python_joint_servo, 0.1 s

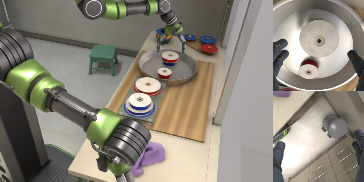R joints -1 41 39 17 -111 26, 645 -183 134, 10 -1 -100, 91 -41 9, 126, tips 0 -75 146, 12 74 147, -12 74 147. L joints 53 18 71 23 -55 143, 443 640 101, 0 -1 -100, 92 40 -1, 115, tips 0 66 145, 12 -65 146, -12 -66 147. Torso joints 828. Base. Camera 868 -524 779, -37 70 -62, 87 49 4
right.servo_j([-0.015, 0.716, 0.680, 0.289, -1.931, 0.454])
right.gripper.move(0.126)
right.move_thumb(0.000, -0.075, 0.146)
right.move_index(0.012, 0.074, 0.147)
right.move_middle(-0.012, 0.074, 0.147)
left.servo_j([0.923, 0.307, 1.236, 0.401, -0.955, 2.497])
left.gripper.move(0.115)
left.move_thumb(0.000, 0.066, 0.145)
left.move_index(0.012, -0.065, 0.146)
left.move_middle(-0.012, -0.066, 0.147)
torso.move(0.828)
base.move(0.000, 0.000, 0.000)

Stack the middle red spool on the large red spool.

left.servo_j([0.931, 0.324, 1.199, 0.397, -0.929, 2.495])
left.move_index(0.012, -0.066, 0.146)
